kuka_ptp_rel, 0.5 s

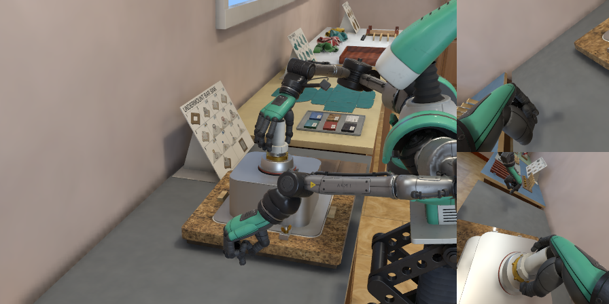R joints 109 49 -80 119 95 -65 12, 445 -28 1012, 0 0 -100, 49 87 0, 69, tips 14 5 124, 21 89 125, 3 89 125, -13 89 122, -28 90 108. L joints 62 113 -59 130 76 -43 36, 421 415 903, 1 0 -100, -100 -9 -1, 0, tips 22 -44 81, 17 -48 125, 6 -43 75, -10 -40 66, -22 -38 60. Torso joints 189. Base. Camera 168 1330 1513, 28 -89 -36, -95 -30 0

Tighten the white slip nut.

R: PTP_REL {A1 1.14, A2 -0.48, A3 1.23, A4 -0.80, A5 1.58, A6 -1.54, A7 -0.04}
R: GRIP(69.1)
R: SET_little({little_x 0.2, little_y 0.1, little_z 0.6})
